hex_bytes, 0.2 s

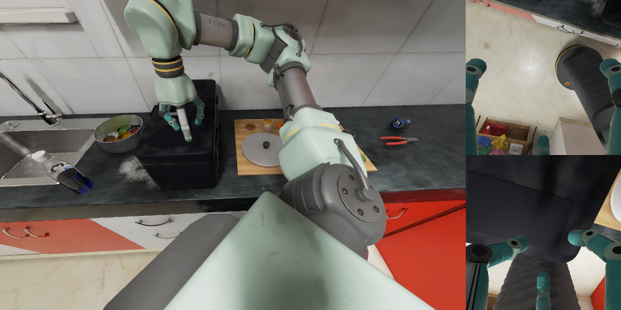R -135 281 359, 0 100 0, 98 0 -19, 59, tips 0 -28 146, 37 21 146, -37 21 146. L -498 110 110, 0 100 0, 67 0 74, 142, tips 0 82 147, 71 -41 147, -71 -41 147. Base. Head -48 48. Camera 547, 0 74 67, 100 0 0

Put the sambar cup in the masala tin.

8027FD80280080080094680080080080080080080080080080480080280080080000080080080080080080080080080066B6AF800800800
